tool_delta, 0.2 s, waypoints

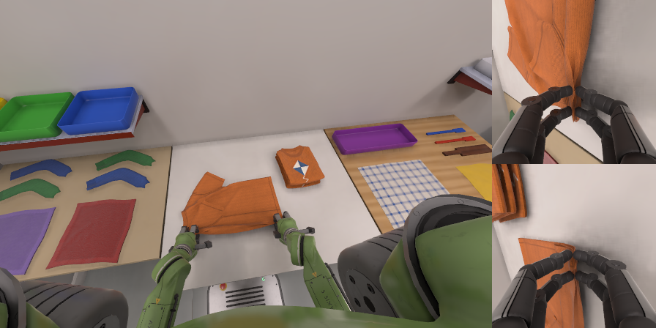R 141 756 234, -8 82 57, 12 57 -81, 0, tips 19 -9 144, 18 7 143, -18 9 144, -18 -8 144. L -214 756 185, -8 82 57, 12 58 -81, 1, tips 18 8 144, 18 -8 144, -18 -9 144, -18 8 144. Base. Head -8 55. Camera 1606, 0 82 57, 100 0 0

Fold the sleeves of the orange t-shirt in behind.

R500505496t500521488i500471481m500469480r500531480 L500505496500500500499t500479487i500532479m500532480r500469480 B500500500
